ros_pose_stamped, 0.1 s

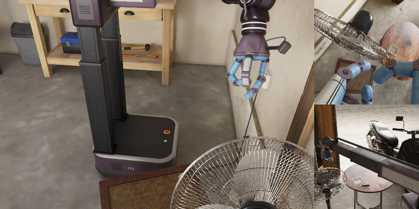R 487 -824 1149, 0 -49 -87, -98 -15 8, 9, tips 0 0 146, 16 10 108, -16 10 108. Camera 331 -1451 1531, -11 82 -57, 99 13 0
pose: {position: {x: 0.4870, y: -0.8238, z: 1.1492}, orientation: {x: 0.741, y: -0.621, z: 0.164, w: 0.193}}
gripper: {position: 0.0092}
thumb: {thumb_x: 0.0000, thumb_y: -0.0002, thumb_z: 0.1463}
index: {index_x: 0.0165, index_y: 0.0095, index_z: 0.1085}
middle: {middle_x: -0.0160, middle_y: 0.0095, middle_z: 0.1082}

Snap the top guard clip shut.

pose: {position: {x: 0.4870, y: -0.8238, z: 1.1215}, orientation: {x: 0.741, y: -0.621, z: 0.164, w: 0.194}}
gripper: {position: 0.0095}
thumb: {thumb_x: 0.0000, thumb_y: -0.0004, thumb_z: 0.1465}
index: {index_x: 0.0170, index_y: 0.0098, index_z: 0.1088}
middle: {middle_x: -0.0160, middle_y: 0.0097, middle_z: 0.1081}
